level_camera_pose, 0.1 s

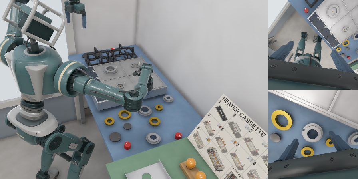R 111 962 1132, 0 100 0, 52 0 85, 90. L -305 604 1351, 0 100 0, 85 0 -53, 110. Base. Camera 1066, 3 62 78, 100 -6 0
R528741533500600500552500585090 L424651588500600500585500447110 B500500500

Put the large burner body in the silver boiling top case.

R531747529499600500542500591090
